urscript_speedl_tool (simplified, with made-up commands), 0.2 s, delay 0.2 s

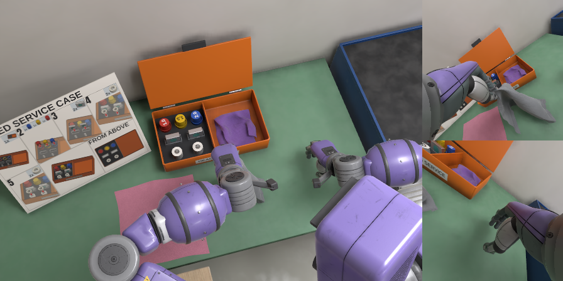R 282 1240 481, 0 100 0, -25 0 97, 46, tips 15 16 124, 23 77 126, 6 77 125, -10 40 66. L 20 1080 414, -2 99 11, 24 12 -96, 0, tips 14 -40 124, 22 -49 125, 5 -46 124, -12 -47 122. Base. Camera 1300, -2 91 41, 100 3 0

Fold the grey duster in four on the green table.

right: speedl(in_tool([0.000, 0.000, 0.000, 0.00, 0.00, 0.00]), a=5)
right: rq_move(132)
right: set_thumb([0.000, 0.000, 0.000])
right: set_index([0.000, 0.000, 0.000])
right: set_middle([0.000, 0.000, 0.000])
right: set_ring([0.000, 0.000, 0.000])
left: speedl(in_tool([0.024, -0.006, -0.124, 0.14, -0.02, 0.00]), a=5)
left: rq_move(255)
left: set_thumb([0.000, 0.000, 0.000])
left: set_index([0.000, 0.000, 0.000])
left: set_middle([0.000, 0.000, 0.000])
left: set_ring([0.000, 0.000, 0.000])
set_base([0.000, 0.000, 0.00])
